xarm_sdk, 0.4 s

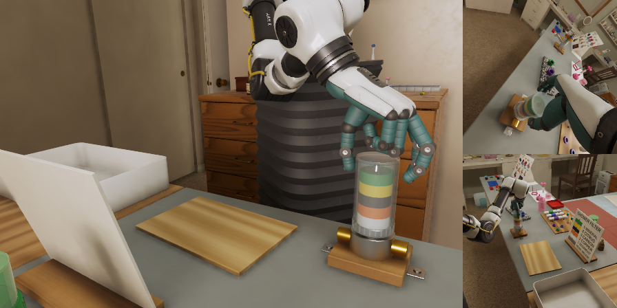R 587 -230 145, 0 -1 -100, 78 63 0, 64, tips 15 7 124, 23 87 125, 6 86 125, -10 40 66, -21 40 59. Camera 964 -538 296, -93 24 -27, 27 96 -5
arm.set_servo_cartesian([587.1, -230.2, 145.1, -179.9, 0.5, 128.8])
arm.set_gripper_position(568)
arm.move_thumb(15.0, 7.1, 124.2)
arm.move_index(23.4, 86.5, 125.5)
arm.move_middle(6.0, 86.0, 125.2)
arm.move_ring(-9.9, 40.4, 66.1)
arm.move_little(-21.3, 39.7, 59.1)

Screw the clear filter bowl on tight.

arm.set_servo_cartesian([587.6, -230.9, 145.7, -180.0, 0.1, 169.8])
arm.set_gripper_position(566)
arm.move_thumb(15.2, 6.9, 124.3)
arm.move_index(23.4, 86.3, 125.5)
arm.move_middle(6.0, 85.8, 125.1)
arm.move_ring(-9.9, 40.6, 65.4)
arm.move_little(-21.4, 38.7, 60.1)
